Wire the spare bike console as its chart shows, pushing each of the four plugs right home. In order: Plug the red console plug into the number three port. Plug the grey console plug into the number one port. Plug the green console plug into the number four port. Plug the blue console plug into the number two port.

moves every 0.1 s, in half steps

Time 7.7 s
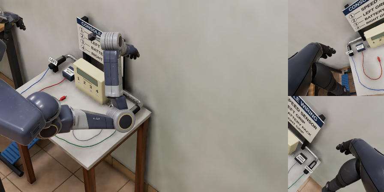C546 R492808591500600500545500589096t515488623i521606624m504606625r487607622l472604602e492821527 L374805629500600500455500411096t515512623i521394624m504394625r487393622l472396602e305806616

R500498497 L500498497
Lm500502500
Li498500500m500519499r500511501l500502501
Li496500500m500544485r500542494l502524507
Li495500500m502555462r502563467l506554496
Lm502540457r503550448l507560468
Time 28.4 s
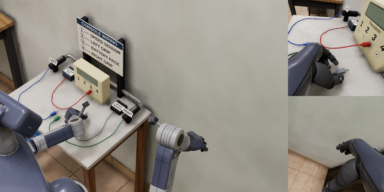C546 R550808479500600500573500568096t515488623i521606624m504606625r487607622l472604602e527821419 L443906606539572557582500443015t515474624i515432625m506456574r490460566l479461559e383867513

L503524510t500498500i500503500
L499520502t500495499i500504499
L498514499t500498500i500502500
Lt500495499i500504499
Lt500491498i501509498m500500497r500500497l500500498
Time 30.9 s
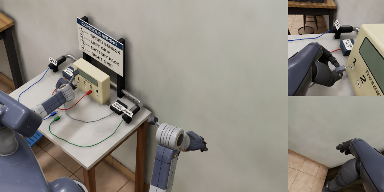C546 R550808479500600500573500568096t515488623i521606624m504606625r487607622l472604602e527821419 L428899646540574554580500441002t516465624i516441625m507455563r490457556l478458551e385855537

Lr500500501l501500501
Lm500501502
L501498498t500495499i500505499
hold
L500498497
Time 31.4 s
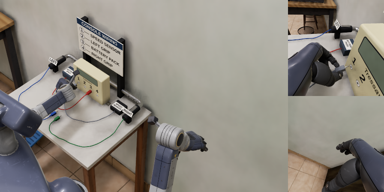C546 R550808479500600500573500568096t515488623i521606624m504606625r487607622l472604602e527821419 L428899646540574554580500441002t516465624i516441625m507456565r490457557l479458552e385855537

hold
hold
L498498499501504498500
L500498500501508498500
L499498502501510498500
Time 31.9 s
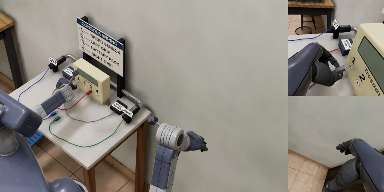C546 R550808479500600500573500568096t515488623i521606624m504606625r487607622l472604602e527821419 L428899646542574553578500437002t516465624i516441625m507456565r490457557l479458552e384856537

L499498502501510498500
L500500503501506498500
L503500502
L505498504
L503496502e501492513
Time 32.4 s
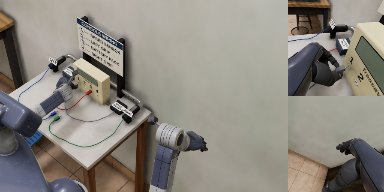C546 R550808479500600500573500568096t515488623i521606624m504606625r487607622l472604602e527821419 L429899647545573551576500435002t516465624i516441625m507456565r490457557l479458552e383856537

L502496501
Lt501494498i501506498r500500501l500501501
Lt502493498i501508498r499500500l500501500
Lt502492497i501509497m500499499l500500499
Lt502490497i502511496r500500499
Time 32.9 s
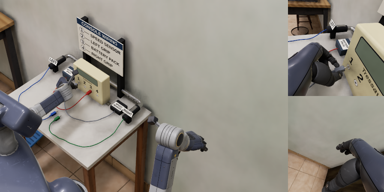C546 R550808479500600500573500568096t515488623i521606624m504606625r487607622l472604602e527821419 L429899647545573551576500435001t516465624i516441625m507455564r489458557l478459552e383855538

L498498496t502488497i502512496m500499498r500499499
L495498494t502487496i502512496r500499499
L495498494494498505500t502489497i502510497
L498494496487496511500t501494498i501506498r500500499
L500492500485496514500t501495498m500500501
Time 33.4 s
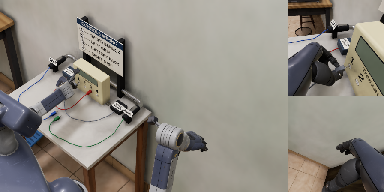C546 R550808479500600500573500568096t515488623i521606624m504606625r487607622l472604602e527821419 L429898646540578548577500436002t516465624i516441625m507455563r490457556l478459551e384854539

L500494500483496513500t501496499i500505499m500501501r500501501
L500494500483494513500m500501502l501500501
L500494500485496511500
L500494497491498506500t501494499i501506498
hold
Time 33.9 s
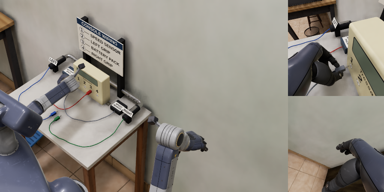C546 R550808479500600500573500568096t515488623i521606624m504606625r487607622l472604602e527821419 L428898646531587539579499439002t517465624i516441625m507456565r490458557l479459552e388849545

L500498497
hold
hold
L499498502498504503500
L499498502494508505500
L499496502494510505500
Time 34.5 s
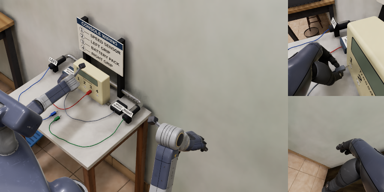C546 R550808479500600500573500568096t515488623i521606624m504606625r487607622l472604602e527821419 L429898646531588537578499437002t517465625i516441625m507456565r490458557l479459552e388848546

L499496502494508505500
L500498503
L502498504499502502500
L503498502t500494498i501506498
L503496502
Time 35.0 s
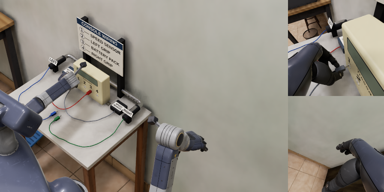C546 R550808479500600500573500568096t515488623i521606624m504606625r487607622l472604602e527821419 L429898647529590532575499433002t517465625i516441625m507456565r490458557l479459552e390846547

L502498501
hold
hold
hold
L502498501
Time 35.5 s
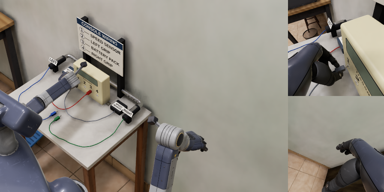C546 R550808479500600500573500568096t515488623i521606624m504606625r487607622l472604602e527821419 L429898648529590532575499433002t516465624i516441625m507456565r490458557l479459552e390846548

L502498504501500498500
L503498502506500495500
L502500501511500491500t501492498i501508498
L503500500515500486500t502491497i501509497m500500499
L501500498516502485500t503489497i502511497r500499499l500500499
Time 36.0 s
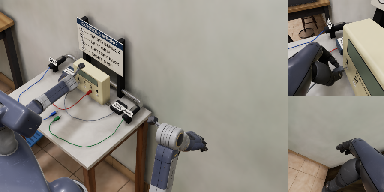C546 R550808479500600500573500568096t515488623i521606624m504606625r487607622l472604602e527821419 L430898649536584540575499434001t515465624i516441625m507456564r490458557l479459552e388848545

L500500497511502491500t503491497i502509497m500499498
Lt503490497i502510497
Lt503489497i502512496r500500499
Lt503487496i502513495
Li502514495
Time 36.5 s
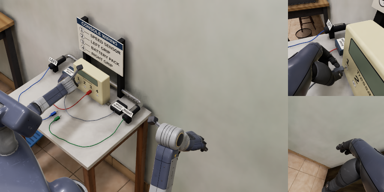C546 R550808479500600500573500568096t515488623i521606624m504606625r487607622l472604602e527821419 L430898649538582542574500433001t516464624i516442625m507455563r490457556l478459551e386851543

hold
Lt503486495
Li502513495
hold
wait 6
Lt504487496
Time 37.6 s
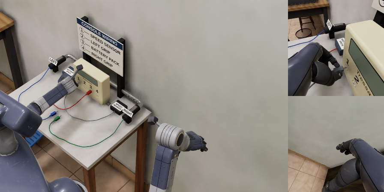C546 R550808479500600500573500568096t515488623i521606624m504606625r487607622l472604602e527821419 L430898649538582542574500433001t515464624i516441625m507455563r490457556l478459551e386851543

hold
hold
hold
hold
hold
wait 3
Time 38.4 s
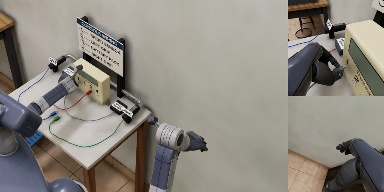C546 R550808479500600500573500568096t515488623i521606624m504606625r487607622l472604602e527821419 L430898649539582542574500433001t516464624i516442625m507455563r490457556l478459551e386851543

hold
hold
hold
hold
hold
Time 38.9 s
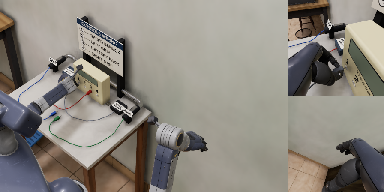C546 R550808479500600500573500568096t515488623i521606624m504606625r487607622l472604602e527821419 L430898649539582542574500433001t517464624i516442625m507455563r490457556l478459551e387851543

hold
hold
hold
hold
hold
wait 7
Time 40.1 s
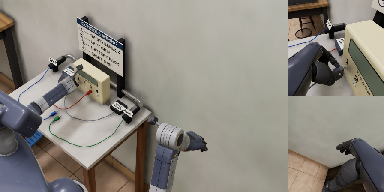C546 R550808479500600500573500568096t515488623i521606624m504606625r487607622l472604602e527821419 L430898649539582542574500433001t518464624i516442625m507455563r490457556l478459551e387851543

hold
hold
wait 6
Lt500487496
Lt500488496i502512496
Lt500486495i502513495
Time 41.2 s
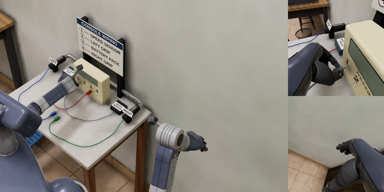C546 R550808479500600500573500568096t515488623i521606624m504606625r487607622l472604602e527821419 L430898649539582542574500433001t518465624i516442625m507455563r490457556l478459551e387851543

hold
L500500500t502478491i504522491m499500501
Lt502477490i505523490
L500500500t501480492i503520492
L500500503t502477491i505523490m500500499
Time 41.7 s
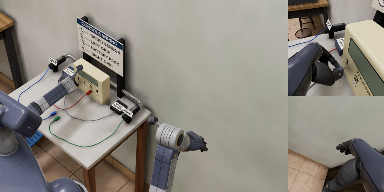C546 R550808479500600500573500568096t515488623i521606624m504606625r487607622l472604602e527821419 L430898649539582542574500433000t517464624i516442625m506455563r490457556l478459551e387850543

L502500504500498500500t502474488i505526487
L505500504500496500500t503471487i506529485
L506498505500496500500t504468484i507532482
L508498506501496498500
L506500505500496500500
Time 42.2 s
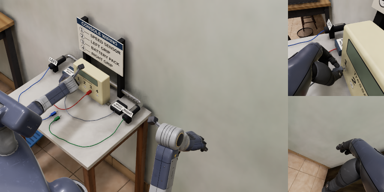C546 R550808479500600500573500568096t515488623i521606624m504606625r487607622l472604602e527821419 L431898650537582544577499436000t516463624i516442625m506455562r490457556l478459551e389849545

L508498503500496500500
L506498505501496498500
L508500506501496498500
L510500507500496500500
L513498507500496500500
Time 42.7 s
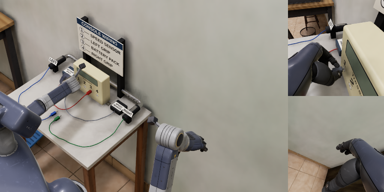C546 R549808478500600500573500568096t515488623i521606624m504606625r487607622l472604602e527821419 L431898650535582545579499439000t514463624i516442625m506455562r490457556l478459551e391848546

L513500507
L514500508503500500500
L514500508
L514500508t509469485i507532483
L516500509
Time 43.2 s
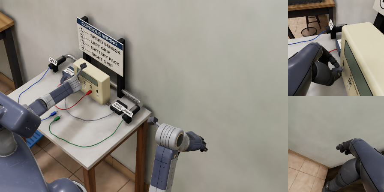C546 R549808478500600500573500568096t515488623i521606624m504606625r487607622l472604602e527821419 L432898651534582546580500441000t513463623i516442625m506455562r490457556l478459551e393847547

hold
L511500505t505469484
L510500507
L505500506501506498500
L499500502500514500500
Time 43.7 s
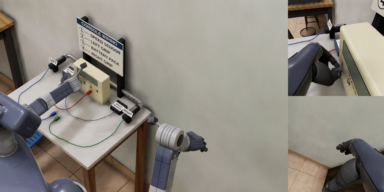C546 R550808478500600500573500568096t515488623i521606624m504606625r487607622l472604602e527821419 L433898651535582545579500439000t513463623i516442625m506455562r490457556l478459551e393846547

L496500499500514500500
L498500499501508498500
hold
L500498500500502500500
hold
hold
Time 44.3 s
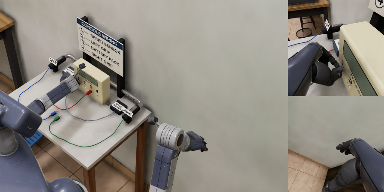C546 R550808479500600500573500568096t515488623i521606624m504606625r487607622l472604602e527821419 L432898651538582543576500435000t514463623i516442625m506455562r490457556l478459551e390848546

Lt504471486i506529485
Lt502486495i503514495
Lt500501500i500499500
Lt500502500i500498500
Lt500502500i499497500
Lt500503500i499497500
hold
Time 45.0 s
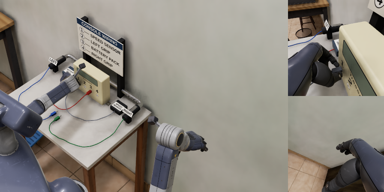C546 R550808479500600500573500568096t515488623i521606624m504606625r487607622l472604602e527821419 L432898651538582543575500434005t514466624i516439625m506455562r490457556l478459551e390848546

Lt500503500i500499500m500500502r500501501l500501501
Lt501503500i500499500r500502504l501502503
L492488487t501505500i500496500m500501507l500502505
L482474474m500503506r500501507e470516483
L469468451502500497500m500501507l500500502
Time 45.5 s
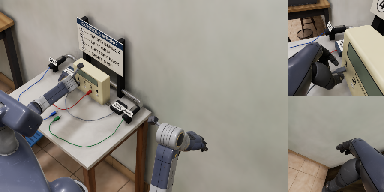C546 R550808479500600500573500568096t515488623i521606624m504606625r487607622l472604602e527821419 L430894648538582543575500434013t515473624i515433625m506457569r490460563l478461556e387850544

L459470426506502495500m500499504r500500504l501500502
L456482411509502491500t500501501m500499504r500500502
L456494404511502491500l500500502
L458502401511502491500r500500501l500500502
L461504400510502490500
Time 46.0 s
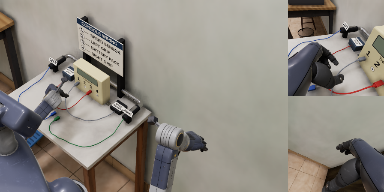C546 R550808479500600500573500568096t515488623i521606624m504606625r487607622l472604602e527821419 L419891623545574549574500433014t515474625i515433625m506457574r490460566l478461559e377866516

L461506400510502490500
L460510402511502491500
L461524407510502493500
L464542417510502493500
L472550436507502493500e557478411
